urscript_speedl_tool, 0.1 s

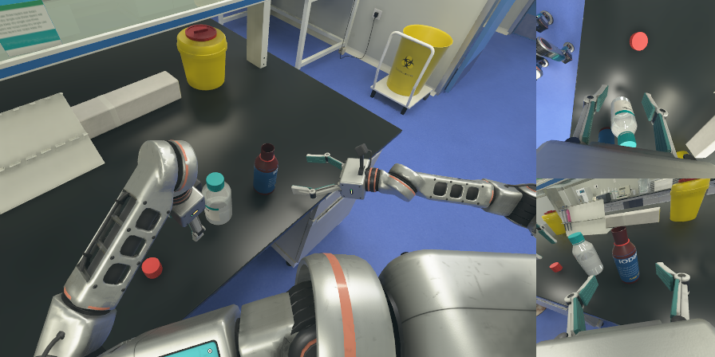R 145 638 549, -86 35 36, 39 0 92, 120. L -155 615 360, -8 98 19, -77 -18 61, 75. Camera 769, 5 77 63, 100 -7 0

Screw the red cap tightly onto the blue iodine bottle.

speedl(in_tool([0.000, 0.000, 0.000, 0.00, 0.00, 0.00]), a=5) # right
rq_move(43) # right
speedl(in_tool([0.182, 0.086, 0.114, 0.27, 0.20, -0.77]), a=5) # left
rq_move(123) # left
